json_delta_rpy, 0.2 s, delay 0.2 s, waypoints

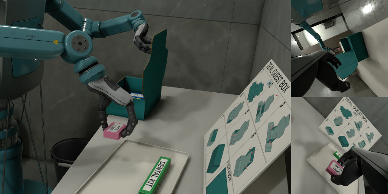R 566 -358 91, -1 0 -100, 100 -9 -1, 36, tips 15 21 124, 21 71 126, 4 71 125. L 567 240 177, 83 -42 -37, 45 89 0, 58, tips 15 -10 124, 21 -83 125, 4 -83 125. Camera 746 -1101 456, -14 93 -34, 98 17 7

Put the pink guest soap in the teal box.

{"right": {"position": {"x": -17.0, "y": 47.1, "z": 6.9}, "rotation": {"roll": -0.1, "pitch": 0.4, "yaw": 1.0}, "grip": 0.22, "thumb": {"thumb_x": 1.1, "thumb_y": 9.6, "thumb_z": -1.4}, "index": {"index_x": -0.2, "index_y": -6.9, "index_z": -1.2}, "middle": {"middle_x": 0.0, "middle_y": -4.2, "middle_z": -1.1}}, "left": {"position": {"x": 0.5, "y": 0.0, "z": -0.3}, "thumb": {"thumb_x": -0.1, "thumb_y": -0.3, "thumb_z": 0.0}, "index": {"index_x": 0.0, "index_y": 0.2, "index_z": 0.0}, "middle": {"middle_x": 0.0, "middle_y": 0.2, "middle_z": 0.0}}}
